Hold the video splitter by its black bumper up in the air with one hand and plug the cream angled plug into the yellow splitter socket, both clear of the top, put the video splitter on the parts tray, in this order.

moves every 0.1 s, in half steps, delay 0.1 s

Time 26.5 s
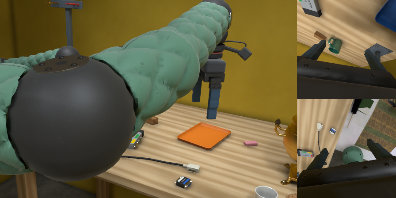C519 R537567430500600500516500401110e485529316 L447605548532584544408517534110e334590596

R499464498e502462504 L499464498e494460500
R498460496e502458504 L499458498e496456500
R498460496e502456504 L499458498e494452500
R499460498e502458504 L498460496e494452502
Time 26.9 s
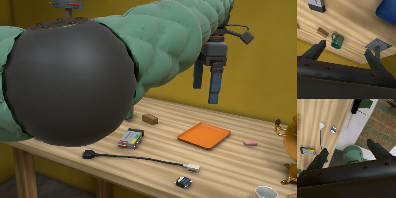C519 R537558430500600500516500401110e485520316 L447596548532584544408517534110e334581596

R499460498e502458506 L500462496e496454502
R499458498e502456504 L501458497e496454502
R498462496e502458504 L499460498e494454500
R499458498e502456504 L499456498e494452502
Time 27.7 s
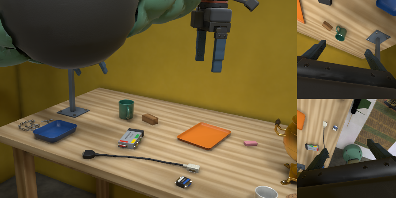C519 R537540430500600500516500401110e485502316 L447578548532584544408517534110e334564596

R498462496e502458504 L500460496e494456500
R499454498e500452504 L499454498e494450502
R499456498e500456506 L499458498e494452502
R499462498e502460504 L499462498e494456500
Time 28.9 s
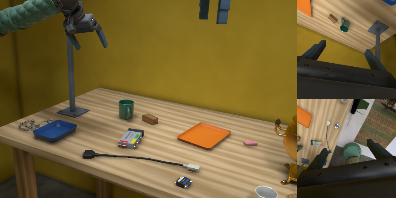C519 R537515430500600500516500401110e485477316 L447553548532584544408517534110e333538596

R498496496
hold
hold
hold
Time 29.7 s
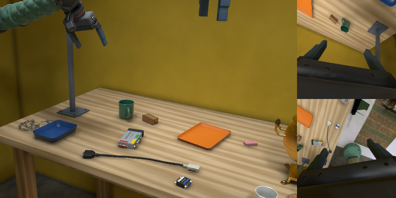C519 R537518431502600501519501402092e485478316 L449555545531586541407517534084e336537596

R507590538511476489462 L539568434475500513500e556542483
R509606542512474486500 L544578425473500513500e561548479
R508602544513474486500 L546580429471502514500e556554472
R506604545513474486500 L551584440469502515500
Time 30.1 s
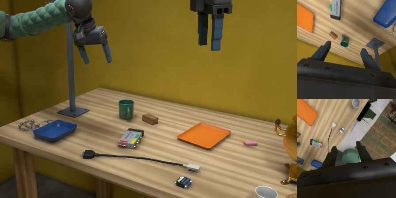C519 R539538441509599510537506407054e486490318 L458570531522595524406514531084e349548591

R504606546513474486500 L553588451467500514500
R504604546513472484500e501562517 L557588471465500515500
R503604544513472484500e501556517 L559588490466500517500e524554464
R503604544513474486500e500558520 L559586510468500516500e524550468
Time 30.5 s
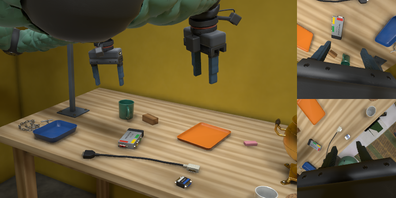C519 R540560451517596521556509417054e487503321 L471589525510600499404509528084e357561582

R505606543513474486500e498568520 L558586523469500513500e522546471
R506598545513474484500e495562524 L558576534471500512500e525532472
R503604544513472484500e495568528 L555580538469500513500
R504604546513472486500e493568529 L555582538469500513500
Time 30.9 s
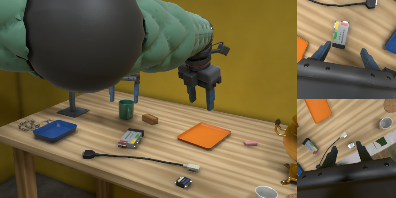C519 R541582461521592533572509431054e486517325 L483607531499597476404505527084e364570575

R504604546513472486500e490570533 L549586534471500514500
R503604544513474486500e488568533 L533586523473500513500
R503604542513474486500e486568534 L518580512474500511500
R503604538513474484500e484568535 L506564504482500508500
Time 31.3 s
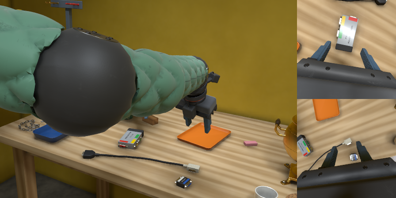C519 R542604471522586545585507447054e483531332 L491624537489589456404501526084e372576568

R501606534513474484500e482568534 L499542498489500505500
R500600522512478486500e479564528 L497518497
R499594509511480489500e479560522
R499568503508486492500
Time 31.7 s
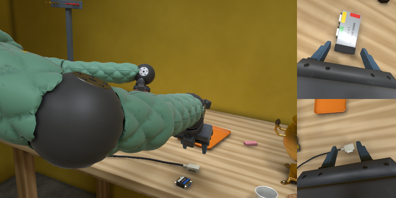C519 R542626476521580556593502463054e479544337 L491630537487586451403500526084e373579565

R500544500504492494500
R499522498
hold
hold
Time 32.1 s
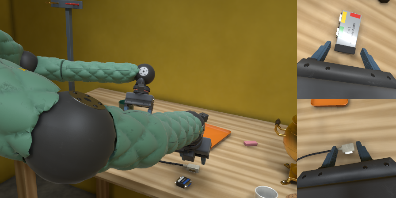C519 R542632477521579558594500466054e478548338 L491630537487587452403500526084e373579565

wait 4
R498500496
hold
hold
hold
R499506498 L499504498
R499512498 L499512498
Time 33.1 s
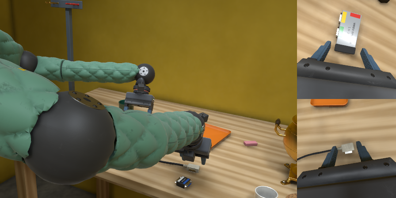C519 R542632476521579558594500466054e477548338 L491630537487587452403500526084e373579565

R497522499 L499522498
R498524501 L499528498
R497522499 L499530498
R499512498 L499528498
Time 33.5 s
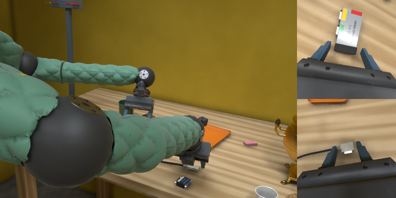C519 R542636477521579558594500466054e476551339 L491635537487587452403500526084e373580564

R499506498 L499520498
L499512498
hold
hold
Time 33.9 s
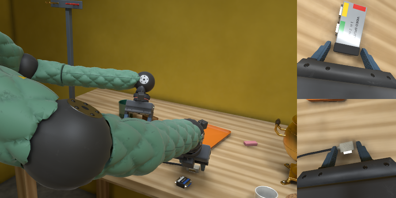C519 R542637477521579558594500466054e476551340 L491639537487587452404500526084e373581563

hold
hold
R499500498500500500460 L499500498500500500460
R499500498500500500460 L499500498500500500460
R499500498500500500460 L499500498500500500460
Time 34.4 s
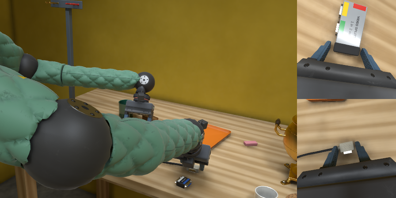C519 R543637477521579558594500466039e476551340 L491639537487587452403500526070e373581563

R497500499502500499490 L497500499500500500460
R497500499502500499490 L497500499500500500490
R498500496500500500490 L497500499500500500490
R499498498 L499496498500500500490
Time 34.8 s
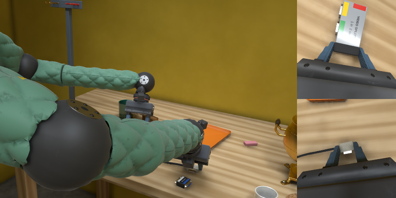C519 R542637477521579558594500466039e476551340 L491639537487586451404500526066e373581563

R499484498 L499482498500498500500
R501468502500502500500 L499462498500496500500
R506450515500506500500e515470509 L500434496500492500500
R511438537500508500500e517466530 L502414490500486500500
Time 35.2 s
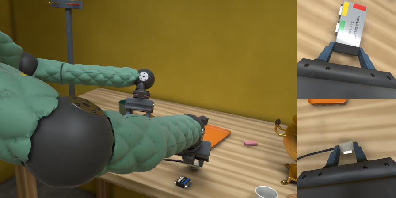C519 R543631478522579557593500464039e478548339 L491632537489587452403500523066e372579565

R518444558500508500500e513474555 L505424481498476501500
R523458571500510500500e508482577 L508446473498466501500
R527470580502512499500e504490592 L510466467498462501500
R529472579502512499500e501488595 L509476466500464500500
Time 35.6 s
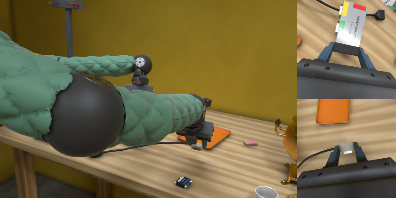C519 R548622492525579556591500458039e480544353 L493619532499587450400500501066e369579566

R527474575500512500500 L509482466500464500500
R524478568499510498500 L509488466499462498500
R515486550499508498500 L510492467497462499500
R509490531 L511492465497462499500
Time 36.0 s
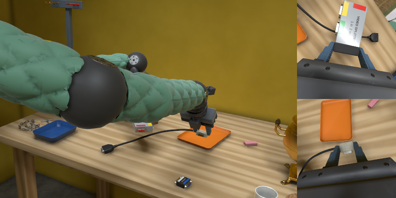C519 R553617507529579554588500452039e479542370 L496616525513587452404500473066e365583564

R504494509 L509494466500464500500
R500498500 L509494466500464500500
L509494466500464500500
L508496468499464498500
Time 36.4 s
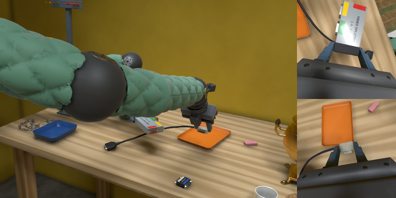C519 R554617509530579553587500451039e478541372 L498615518525587457414500448066e362587561

R497500499 L510496467499464498500
L510496467500464500500
L516496467500462500500
L524498468499464498500e508532462
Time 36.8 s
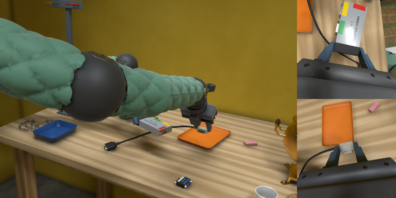C519 R554617509530579553587500451039e478541372 L501615512536587466432500426066e361592556

L537502469499466498500
L553506471500468500500
L566510481500480500500
L571514488500490500500
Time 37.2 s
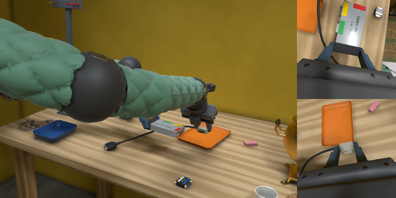C519 R554617509530579553587500451039e478541372 L512616507542587475449499414066e369597546

L567514494
L559512497
L542508497
L525502498
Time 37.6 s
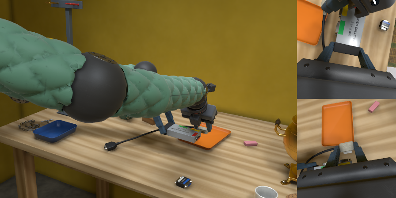C519 R554617509530579553587500451039e478541372 L525619506542587475451499413066e380597542

L510500498
hold
L499500498
L499500498499500498500
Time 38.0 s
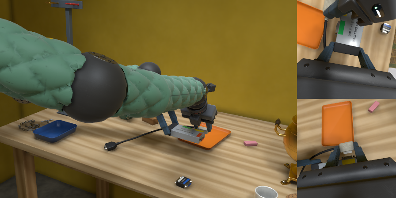C519 R554617509530579553587500451039e478541372 L526619506543587475451499413066e382597541

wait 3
L497498499
hold
L497498499
hold
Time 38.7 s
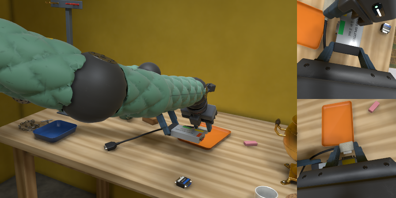C519 R554617509530579553587500451039e478541372 L526619506543587475451499413066e381597541

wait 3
R495500498501502502500
R491500495
R492500492501502502500
R494500492
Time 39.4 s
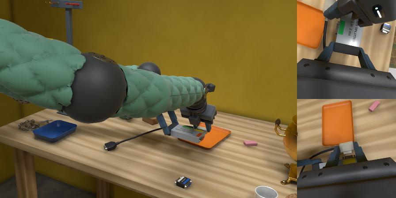C519 R553617508530579553587501450039e478542371 L526619506543587475451499413066e381597541

R496500491 L498498501501498497500
R494498492498498501500 L499498503501496497500
R494498492498496501500 L501498502501494497500
R493498490 L502498504502492499500
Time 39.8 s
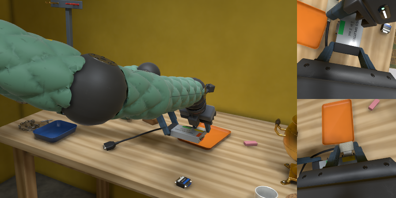C519 R552617507529579553587501451039e479542370 L526619506544586475451500413066e381597541

R493500488499504503500 L500498506502488499500
R493498490499508503500e504488500 L501498508504486498500
R493498490496500502500 L502498510504486498500
R493498490496492502500 L504498509504486498500
